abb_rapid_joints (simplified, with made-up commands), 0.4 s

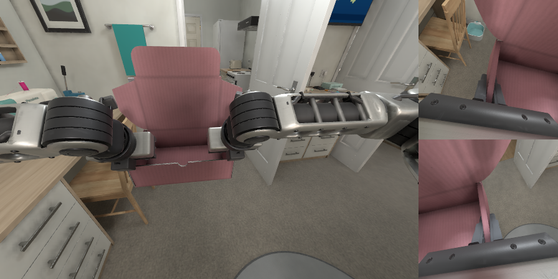R joints 100 38 -87 129 60 -92 90, 446 -101 223, 67 0 -74, 0 -100 0, 9. L joints 101 43 -88 131 61 -90 87, 445 125 223, 66 0 -75, 0 -100 0, 9. Torso joints 365. Base. Head -8 32. Camera 128 -12 460, 84 -12 -53, -14 -99 0
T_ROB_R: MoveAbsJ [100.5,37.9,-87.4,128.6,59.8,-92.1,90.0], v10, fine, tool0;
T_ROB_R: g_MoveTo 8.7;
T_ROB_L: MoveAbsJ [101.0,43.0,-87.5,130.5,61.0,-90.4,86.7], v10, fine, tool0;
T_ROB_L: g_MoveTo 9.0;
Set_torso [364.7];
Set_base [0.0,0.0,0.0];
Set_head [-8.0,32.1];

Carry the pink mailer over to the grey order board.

T_ROB_R: MoveAbsJ [100.5,38.0,-87.4,128.4,60.3,-92.1,89.3], v300, fine, tool0;
T_ROB_R: g_MoveTo 0.0;
T_ROB_L: MoveAbsJ [100.8,42.8,-87.6,130.5,60.2,-90.4,87.6], v400, fine, tool0;
T_ROB_L: g_MoveTo 0.1;
Set_base [91.3,-8.9,-11.9];
